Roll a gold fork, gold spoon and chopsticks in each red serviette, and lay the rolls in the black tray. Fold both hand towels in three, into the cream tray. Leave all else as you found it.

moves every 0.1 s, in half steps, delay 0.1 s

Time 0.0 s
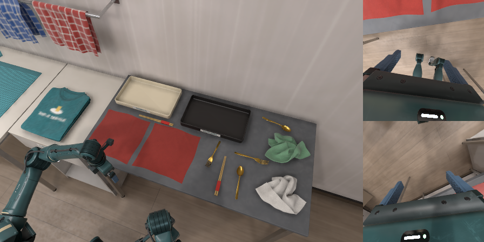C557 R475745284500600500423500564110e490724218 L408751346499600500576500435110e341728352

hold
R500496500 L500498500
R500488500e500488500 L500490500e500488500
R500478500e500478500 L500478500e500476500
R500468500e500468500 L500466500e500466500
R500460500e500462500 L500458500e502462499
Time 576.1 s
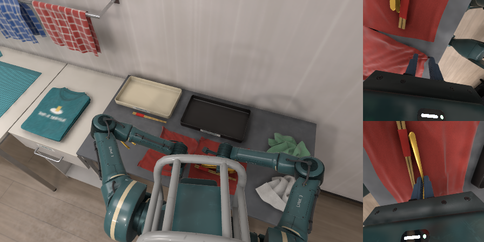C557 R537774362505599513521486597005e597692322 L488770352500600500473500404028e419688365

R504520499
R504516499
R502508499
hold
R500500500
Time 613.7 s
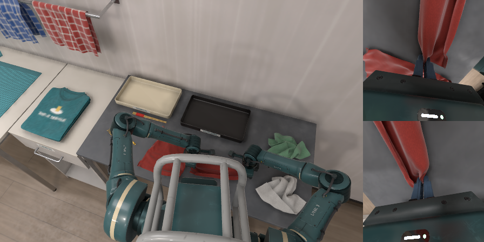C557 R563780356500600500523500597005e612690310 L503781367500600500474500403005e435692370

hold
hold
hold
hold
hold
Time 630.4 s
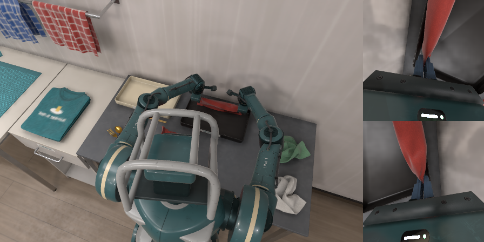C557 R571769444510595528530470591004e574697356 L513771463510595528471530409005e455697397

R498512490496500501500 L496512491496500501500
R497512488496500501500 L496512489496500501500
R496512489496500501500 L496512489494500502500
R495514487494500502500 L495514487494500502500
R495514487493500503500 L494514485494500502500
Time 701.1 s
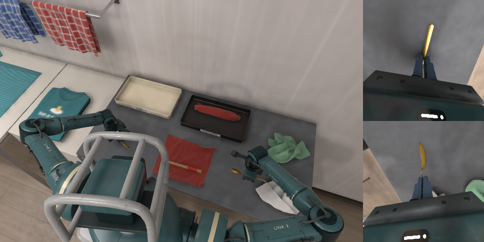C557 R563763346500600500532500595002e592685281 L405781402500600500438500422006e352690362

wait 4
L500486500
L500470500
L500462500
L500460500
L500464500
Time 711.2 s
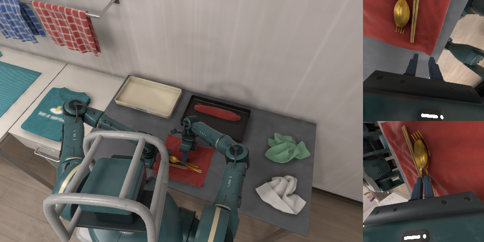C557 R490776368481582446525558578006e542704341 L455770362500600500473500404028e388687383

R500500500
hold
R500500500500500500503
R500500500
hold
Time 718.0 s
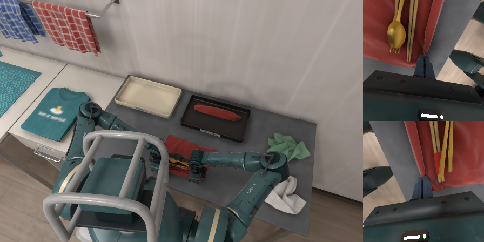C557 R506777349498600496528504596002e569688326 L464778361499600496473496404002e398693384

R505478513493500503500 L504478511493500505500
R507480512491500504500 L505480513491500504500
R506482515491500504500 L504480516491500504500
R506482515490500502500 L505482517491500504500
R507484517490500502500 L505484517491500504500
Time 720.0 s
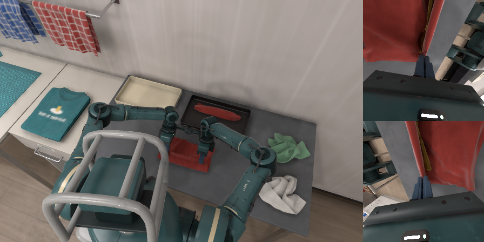C557 R512770367485589457524546586002e560694333 L471771379485589457476455414002e411697384

R506514510493500503500 L504512511492500501500
R504514511494500502500 L503514512493500503500
R504516509494500500500 L504514511495500504500
R505516507494498500500 L504516509496500501500
R504516505 L500516506496500501500
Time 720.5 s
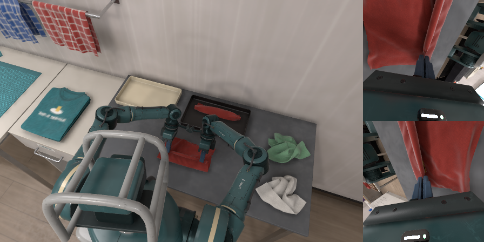C557 R513774370483585451523552582002e555699336 L472775382483585451477448418002e416701383

R501514504 L499514503
R502514499 L500514500
R501514497 L499514498
R499512498 L499512498
hold
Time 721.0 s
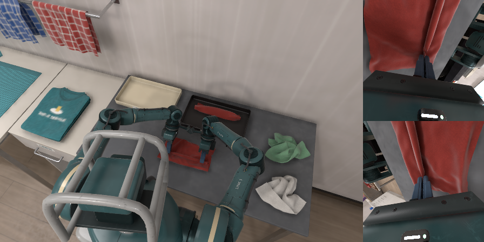C557 R513777370483585450523553582002e554701336 L472778383483585450478447418002e417703383

L498502501
hold
hold
R503500503 L501500504
R505502507 L503502507
R503504507 L504502509
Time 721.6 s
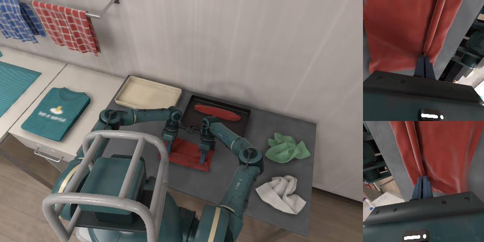C557 R513778371483585450522553582002e553701336 L472779383483585450478447418002e418704382

R502502506500500500514 L501502508500500500515
R501500504500500500505 L500502504500500500506
R501500502500500500505 L501502502500500500504
hold
hold
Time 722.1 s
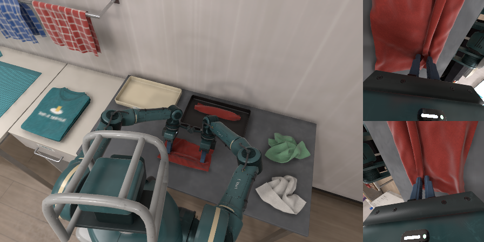C557 R514778372483585450522553582011e552702337 L472779384483585450478447418017e419704382

L500502500500500500494
hold
hold
R500502500500500500503 L500498500502500499503
R501500504500500500503 L501498502
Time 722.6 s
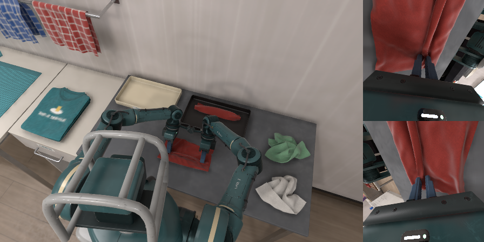C557 R514778372483585450522553582012e552702337 L472780384483585450478447418010e419704382

R502500506502500499500 L502496506502500499500
R504496509504500499500 L504494511504500499500e503486503
R505492513507500497500 L506492515506500498503
R505490517508500499500 L506490515507500497500
R505488519510500498504e501482504 L507488517509500496503
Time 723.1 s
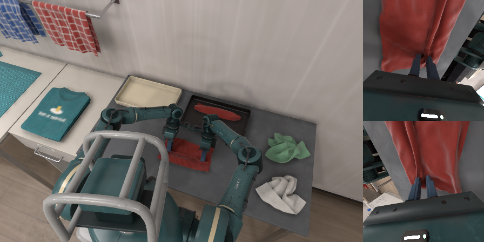C557 R514777374484587453523550584015e553701337 L473778387484587453477450416016e419702383

R509484522511500496500 L506484521512500497500
R510480524515500494505 L508480525516500496504
R509476529520500492500 L511476528520500492500
R511474532524500490500 L512474530524500490503
R510478531527500492500 L509478529525500492500
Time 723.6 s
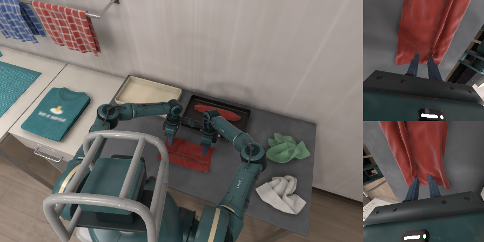C557 R517772381489594466525535590023e554695337 L476773394489594467475465410026e417697384

R510486526527500492504 L509484529527500492500
R508494520528500489500 L510492526528500489500
R506500515528500489500 L507500523528500489500
R502502510525500492500 L505504519527500492500e488482503
R504502509521500494500 L506504515523500493503
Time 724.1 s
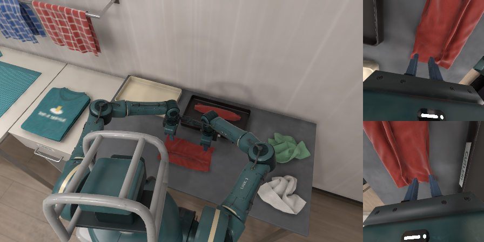C557 R519770387497600492527509596027e559688334 L478770401497600492473491404026e411691385

R502502506514500497500 L504502509513500495500
hold
R500500500
hold
hold
hold
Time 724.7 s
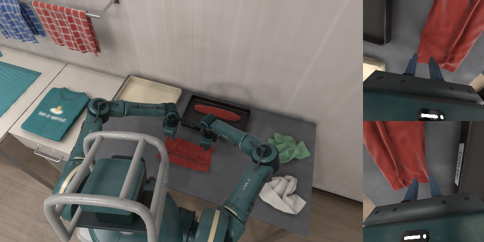C557 R519770388499600500528500596027e562686332 L478771402500600500473500404029e410689385

R499512503499500498497e493500505 L501512502500500500496
R500524504e488506509 L501524502500500500495
R500530506 L501530502
R501530504 L501530504
R499524503 L501524502
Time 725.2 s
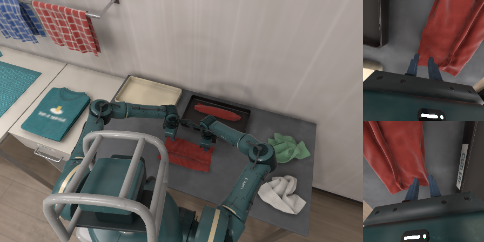C557 R519775389500600499528501596024e560688334 L479776403500600500473500404024e411691385

R498522501 L498522501
R500520500 L500520500
R502518499 L500518500
R500512500 L500512500
R500508500500500500497 L500508500
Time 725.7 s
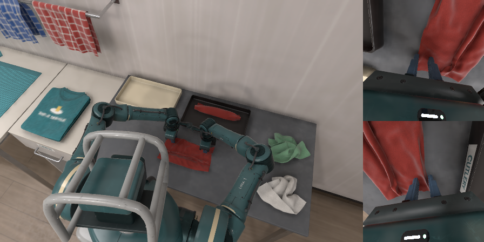C557 R519780389500600499528500596024e559692334 L479781403500600500473500404024e412695384

R500506500500500500496
L500502500
L500502500500500500497
R499504498500500500500
hold
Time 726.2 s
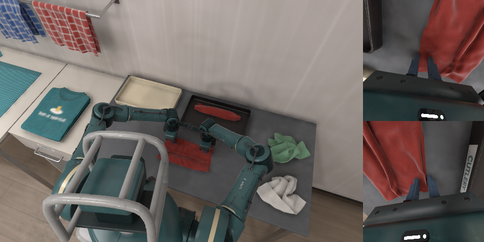C557 R519781389500600500528500596021e558692334 L479782403500600500473500404021e412696384

hold
R499504498500500500496 L500502500500500500495
R499504496 L499502498
R500504494500500500492 L499502496500500500494
R500504494 L498502494
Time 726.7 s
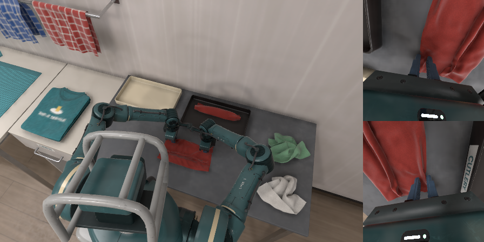C557 R519781389500600500528500596013e559692334 L479782402500600500473500404012e412696384

R500504494498500501496 L498502494500500500497
R499504492 L498502494
R499504492500500500497 L498502494500500500497
R499504492 L498502494
R500506494 L497502497
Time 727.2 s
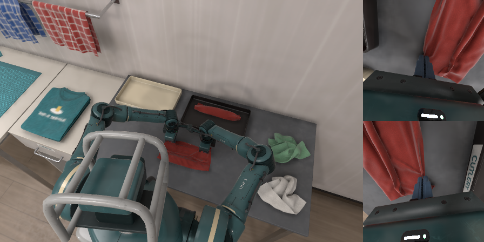C557 R518781387500600501527500596002e560692334 L478782401501600500473501404002e411695384

hold
R501504497497500499497 L498502501499500503497
L500502500
R501506497 L500502500500500500500
R500506496 L499502498
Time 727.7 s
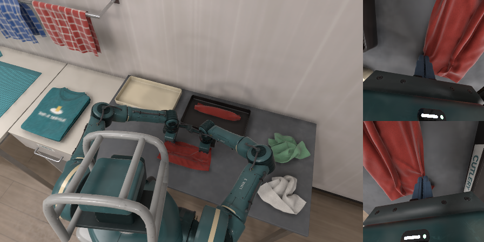C557 R518781387500600500527500596002e559692334 L478782400500600500473500404002e411695384

hold
hold
hold
R502496495 L499494498
R502488493 L499484496
R500478494 L499476496
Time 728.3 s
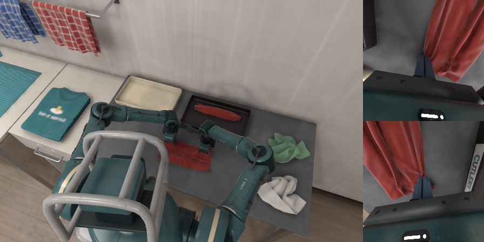C557 R518780386500600500527500596002e560691334 L478781400500600500473500404002e411695384

R497474493 L498474494
R497476493 L497476493
R497478493 L497476493
R497478493 L496478491
R496480491502500499500 L496482489502500499500e496480501
